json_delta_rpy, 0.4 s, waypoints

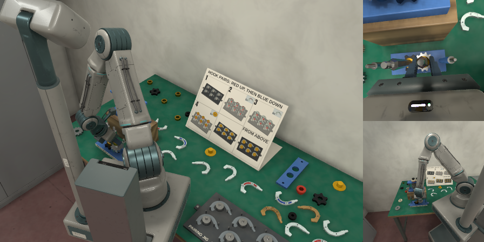R 330 255 902, 45 -20 -87, -42 -91 0, 29. Base. Camera -633 -353 1971, 72 23 -66, 30 -95 -1

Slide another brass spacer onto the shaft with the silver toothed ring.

{"arm": {"position": {"x": -0.5, "y": 0.2, "z": -16.6}, "rotation": {"roll": 0.2, "pitch": 0.0, "yaw": 0.0}, "grip": 0.00}}
